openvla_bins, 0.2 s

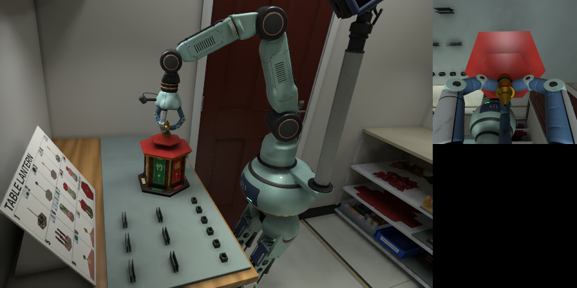R -185 -52 1011, -13 91 40, 15 -38 91, 24, tips 0 -20 131, 17 11 132, -17 10 132. Base. Camera 626, 13 -91 -40

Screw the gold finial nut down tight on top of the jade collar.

128 127 128 117 206 163 16 128 128 128 128 128 128 128 128 128 128 128 128
